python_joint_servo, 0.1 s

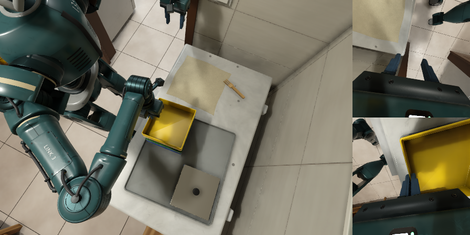R joints 94 46 -98 129 -94 88 8, 347 -161 136, 5 -8 -100, 96 -25 7, 2. L joints 81 62 -70 118 92 -102 -52, 394 258 199, 0 -1 -100, -95 31 -1, 55. Torso joints 435. Base. Camera 461 -358 779, -2 30 -95, 99 11 2
right.servo_j([1.648, 0.796, -1.719, 2.249, -1.649, 1.543, 0.143])
right.gripper.move(0.002)
left.servo_j([1.407, 1.076, -1.219, 2.065, 1.605, -1.777, -0.910])
left.gripper.move(0.055)
torso.move(0.435)
base.move(0.000, 0.000, 0.000)

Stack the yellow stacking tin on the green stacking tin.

right.servo_j([1.633, 0.824, -1.710, 2.239, -1.635, 1.513, 0.105])
right.gripper.move(0.000)
